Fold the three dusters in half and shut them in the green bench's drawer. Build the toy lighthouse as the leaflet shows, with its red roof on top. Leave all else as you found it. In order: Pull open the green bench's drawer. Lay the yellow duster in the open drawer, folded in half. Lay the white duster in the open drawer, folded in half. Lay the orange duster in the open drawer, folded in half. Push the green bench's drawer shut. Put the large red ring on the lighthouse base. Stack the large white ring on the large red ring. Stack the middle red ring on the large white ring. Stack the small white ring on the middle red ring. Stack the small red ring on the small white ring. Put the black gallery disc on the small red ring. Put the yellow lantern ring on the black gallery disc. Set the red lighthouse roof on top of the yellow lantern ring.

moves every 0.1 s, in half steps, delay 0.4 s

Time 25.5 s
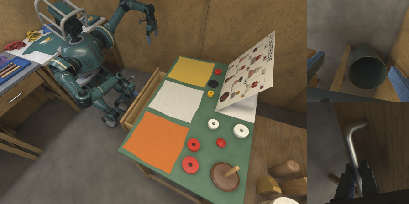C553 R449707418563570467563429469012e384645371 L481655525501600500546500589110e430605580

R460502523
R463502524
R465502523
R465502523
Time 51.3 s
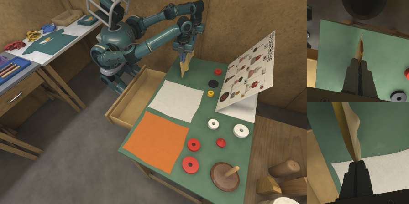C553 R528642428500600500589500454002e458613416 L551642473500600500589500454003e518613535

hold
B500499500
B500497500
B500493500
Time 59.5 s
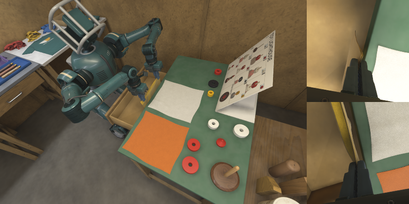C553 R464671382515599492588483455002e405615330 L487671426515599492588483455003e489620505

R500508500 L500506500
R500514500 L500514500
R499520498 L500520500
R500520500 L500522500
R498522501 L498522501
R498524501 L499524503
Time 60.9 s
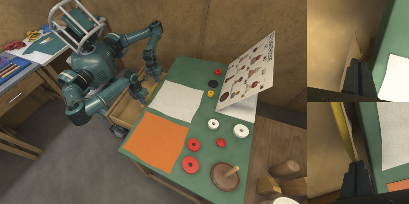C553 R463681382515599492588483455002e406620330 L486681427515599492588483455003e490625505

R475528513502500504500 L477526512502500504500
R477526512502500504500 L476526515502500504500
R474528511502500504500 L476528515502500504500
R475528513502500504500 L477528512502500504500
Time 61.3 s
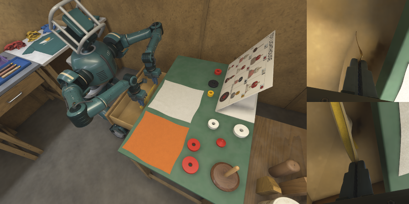C553 R459687384513599493588486455002e406623329 L482687429513599493588485455003e491628506

R477528512502500504500 L477526512503500505500
R477526512503500505500 L477526512
R477526512503500505500 L477526512502500504500
R479526511502500504500 L477526512503500505500
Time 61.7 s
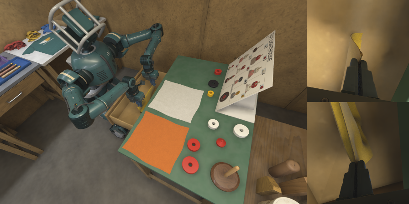C553 R455692387511599494588488455002e406626328 L478692432511599495588488455003e491631507

R479526511502500504500 L477526512503500505500
R479524511503500505500 L481524512502500504500
R480522510 L481524512502500504500
R480522510502500504500 L480522510503500505500
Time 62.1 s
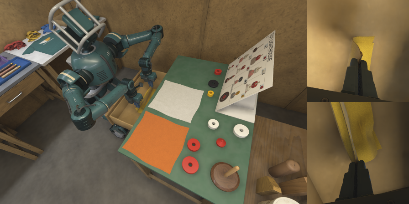C553 R449698389507600496589492454002e407629328 L472698434508600496589491454003e491634507

R481522507502500504500 L482520509
R483520506502500504500 L484520508502500504500
R486518507502500504500 L486518507502500504500
R486516507502500504500 L486516507502500504500
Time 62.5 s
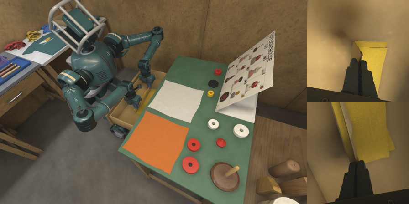C553 R445703392504600498589495454002e407632328 L468704437504600498589495454003e491637507

R488514506 L488514506
R489512505501500502500 L489512505501500502500
R495508503 L495508503
hold
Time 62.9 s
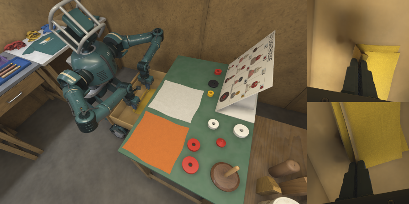C553 R441707393502600499589498454002e408635328 L465707438502600499589498454003e491639507

R500500500
hold
L499498503e500492500
R496494502 L497494504
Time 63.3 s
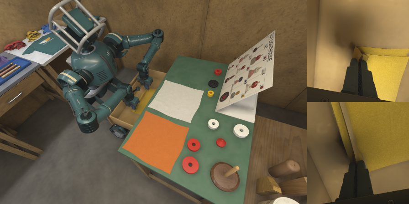C553 R439710395500600500589500454002e408636328 L462710439500600500589500454003e491641507

R491488505 L493488504
R486486507e501486502 L488486506
R481488507 L482488509
R479494511 L480494513
R479498511 L478498514
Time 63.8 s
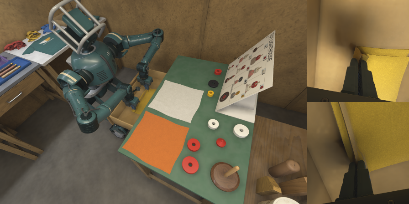C553 R439710395500600500589500454002e408636328 L462710440500600500589500454003e491640507

R480500510 L479500511
R482500509 L482500509
R489500505 L489500505
hold
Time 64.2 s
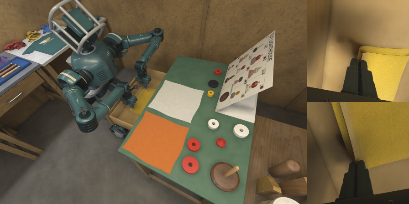C553 R435708396501600500589500454002e408634328 L458708441500600499589500454003e491639508

hold
hold
R499500498500500500520 L500500500500500500519
hold
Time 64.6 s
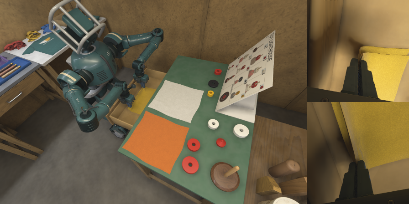C553 R432708398500600500589500454002e408634329 L455708443500600500589500454003e491639507

R500500500
hold
hold
hold
hold
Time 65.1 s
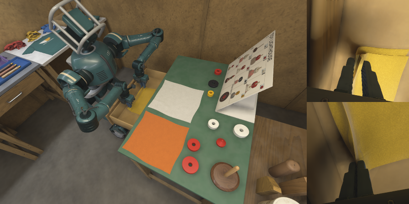C553 R431708398500600500589500454002e408634329 L455708443500600500589500454019e491639507

hold
hold
hold
R500484500 L500484500
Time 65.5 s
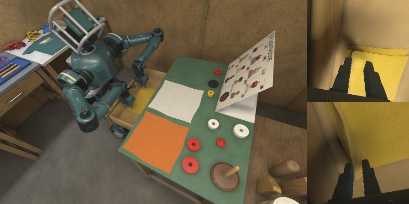C553 R431708398500600500589500454021e408634329 L455708443500600500589500454022e491639507

R500468500 L500468500
R502454499 L504454498
R505448497 L507448496
R511440495 L512442494
R516438492 L516438492
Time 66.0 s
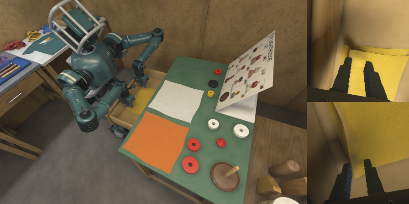C553 R431706398500600500589500454022e408634329 L455707443500600500589500454022e491639508

R523436488e488462499 L521436489e492460502
R527436486e487462502 L527436486
R528436485 L528436485
R528438485 L528438485
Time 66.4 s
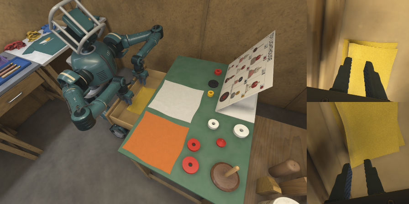C553 R433695398501600500589500454022e406628328 L456696443500600499589500454022e491633509

R527442486 L527444486
R523450488 L523450488502500499500
R520458490 L520458490
R516466492 L518466491
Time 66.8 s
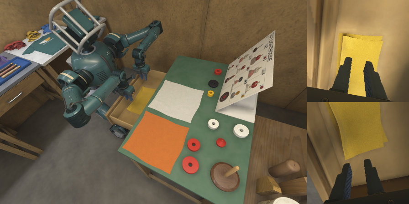C553 R437684395500600500589500454022e404621328 L460684440500600499589500454022e490626510

R511480495 L511480495
R504492498
hold
hold
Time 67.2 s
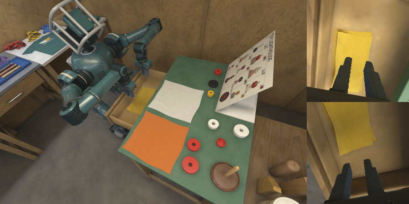C553 R443671392500600500589500454022e402617329 L466671437500600500589500454022e489621509

R514502493501500502538 L514500493500500500538
R530502484 L530500484
R543502478 L543500478
R548500475 L548500475e502498483
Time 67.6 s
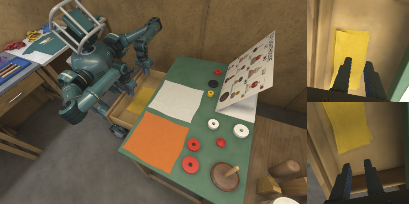C553 R444668392500600500589500454022e402616329 L467668437500600500589500454022e489620508

R552498471 L555500472e503498480
R558500468 L560500467e504502478
R562500468 L564502467e504504473
R568500465 L568500465500500500500
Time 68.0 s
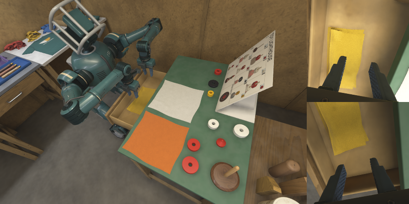C553 R449668389499600501589501454047e404617329 L473668434500600500589500454045e489621507

R569498464 L571498463
R571500463 L572498461
R573500463 L572500461
R572500461 L573500463
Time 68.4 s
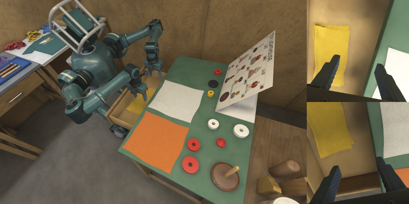C553 R460668384499600501589501454060e407618331 L483668428500600500589500454060e490621502

R569502464 L571502463e498500452
R568506465 L568504463e496500448
R562512468 L563510465e496506448
R555518472 L556518469e495510451
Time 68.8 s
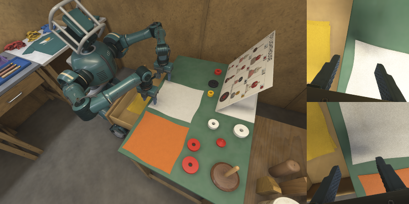C553 R477668375499600501589501454060e413620336 L500668420499600501589501454060e491622493

R548524475 L550526474
R543528478 L543528478
R536526482 L536528482
R528524485 L529522483
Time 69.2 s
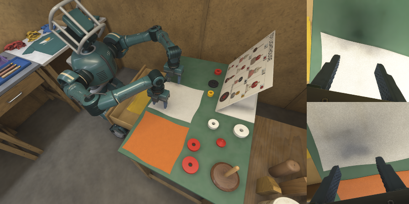C553 R489669368499600501589501454060e420622343 L513669413499600501589501454060e490623482

R518514491 L517514489
hold
hold
hold
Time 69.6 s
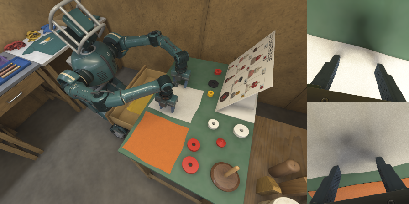C553 R500675363499600501589501454060e426626349 L524675408499600500589501454060e489627473

R500504500 L500504500
R500510500 L500508500
R500512500 L500512500
R500512500 L500512500
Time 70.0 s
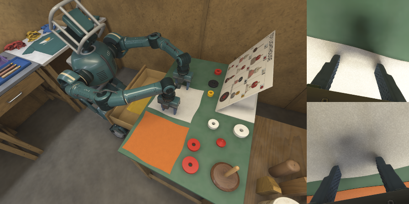C553 R502676362500600500589500454060e428627351 L526677406500600500589500454060e488628471

hold
hold
R500508500500500500497 L500508500501500502497
hold
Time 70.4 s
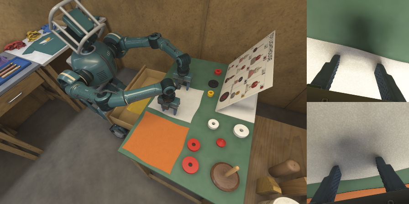C553 R502678362500600500589500454060e428627351 L526678406500600500589500454060e489628471

R502508499500500500497 L500508500500500500497
hold
R502508499500500500497 L500508500501500502497
hold
R502508499500500500497 L502508499500500500497
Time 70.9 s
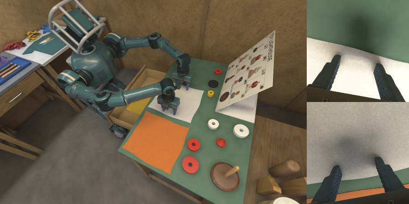C553 R502678362500600500589500454058e428628351 L526678406500600500589500454058e489629471

hold
R502508499500500500497 L500508500501500502497
hold
R502508499500500500497 L500508500500500500497
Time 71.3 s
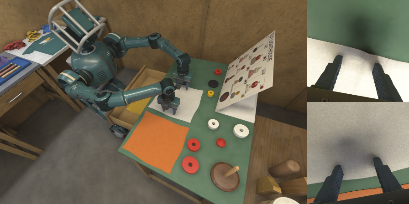C553 R502678362500600500589500454053e428628351 L526678406500600500589500454052e489629471

hold
R502508499500500500497 L500508500501500502497
hold
R502508499500500500497 L502508499501500502497
